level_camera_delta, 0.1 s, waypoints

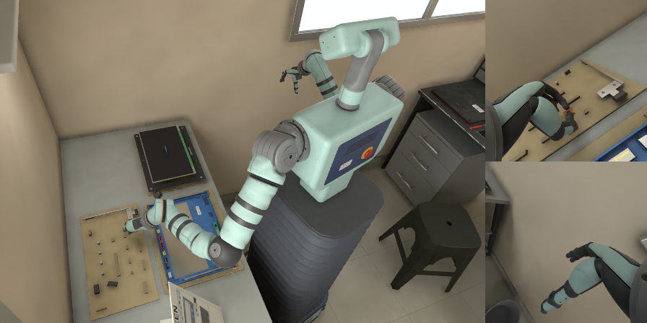R 295 944 1351, 0 100 0, -59 0 81, 81, tips 13 -10 103, 18 89 104, 3 90 105. L -280 1149 698, -11 95 28, 93 0 36, 2, tips 15 -27 91, 16 -48 92, 5 -37 55. Base. Camera 2005, 7 73 68, 100 -9 0

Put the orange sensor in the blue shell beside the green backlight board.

R500500500500500500500 L551501519499499499498t500496498i501504498m500500500 B500500500
